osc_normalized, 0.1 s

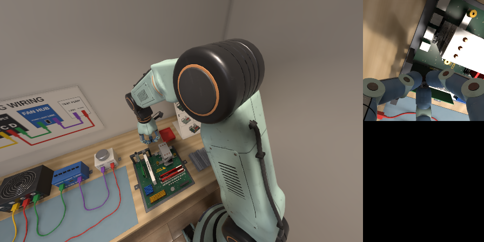R 453 132 182, -1 -1 -100, -99 13 1, 6, tips 0 -11 146, 10 6 146, -10 6 145. Base. Camera 43 172 697, 63 -33 -70, -47 -88 0

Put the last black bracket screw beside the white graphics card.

[0.028, 0.093, -0.048, 0.001, 0.000, 0.080, 1.00, 0.000, 0.000, 0.000, 0.000, 0.000, 0.000, 0.000, 0.000, 0.000, 0.000, 0.000, 0.000]
